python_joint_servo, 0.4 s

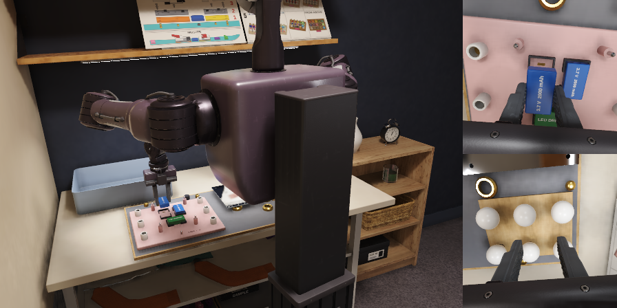R joints 100 47 -120 78 -69 11 39, 547 -342 921, 0 0 -100, 99 -13 0, 43. L joints 90 23 -113 76 -67 5 -44, 545 136 866, 0 0 -100, -14 -99 0, 33. Torso joints 770. Base. Camera -625 459 1459, 83 -44 -34, -48 -88 -4
right.servo_j([1.754, 0.822, -2.096, 1.362, -1.210, 0.200, 0.679])
right.gripper.move(0.043)
left.servo_j([1.566, 0.407, -1.978, 1.322, -1.165, 0.088, -0.772])
left.gripper.move(0.033)
torso.move(0.770)
base.move(0.000, 0.000, 0.000)

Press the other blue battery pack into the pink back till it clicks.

right.servo_j([1.755, 0.821, -2.095, 1.362, -1.212, 0.202, 0.679])
left.servo_j([1.550, 0.408, -1.982, 1.313, -1.141, 0.081, -0.779])
left.gripper.move(0.023)
